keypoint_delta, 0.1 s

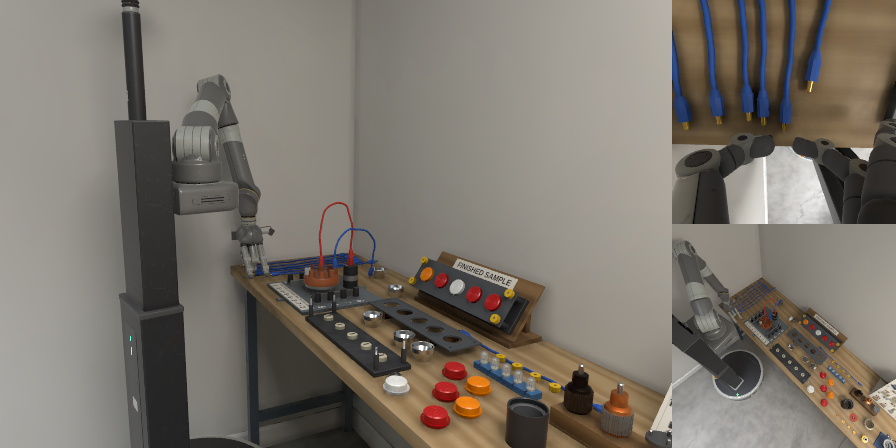R -325 540 1932, 1 100 0, 42 0 -91, 21, tips 0 -23 158, 30 122 159, 0 21 160, -30 123 158. Base. Camera 558, 0 18 98, 100 -1 0

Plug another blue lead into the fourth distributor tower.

R501504500501500495498500503t500500500i500504497m500500500r500502498 B500500500
